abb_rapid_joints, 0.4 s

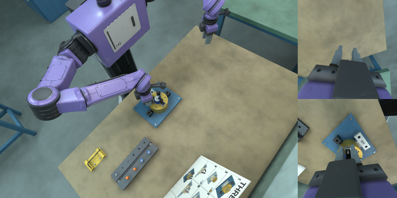R joints 120 48 53 129 -60 -80 -143, 381 -158 100, 0 -1 -100, -86 51 0, 23. L joints 83 81 96 126 -55 -111 -46, 401 309 133, 0 1 -100, -80 60 0, 32. Torso joints 789. Base. Camera 715 -342 898, -38 22 -90, 74 66 -15
T_ROB_R: MoveAbsJ [119.7,47.9,53.1,128.9,-60.2,-80.0,-143.5], vmax, fine, tool0;
T_ROB_R: g_MoveTo 22.7;
T_ROB_L: MoveAbsJ [83.3,80.5,96.4,126.3,-55.4,-110.6,-45.6], vmax, fine, tool0;
T_ROB_L: g_MoveTo 32.3;
Set_torso [788.9];
Set_base [0.0,0.0,0.0];

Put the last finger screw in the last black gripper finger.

T_ROB_R: MoveAbsJ [127.8,50.4,54.2,129.4,-49.9,-85.8,-142.4], vmax, fine, tool0;
T_ROB_L: MoveAbsJ [83.3,80.5,96.5,126.4,-55.4,-110.6,-45.5], vmax, fine, tool0;
Set_base [-0.1,0.0,0.0];
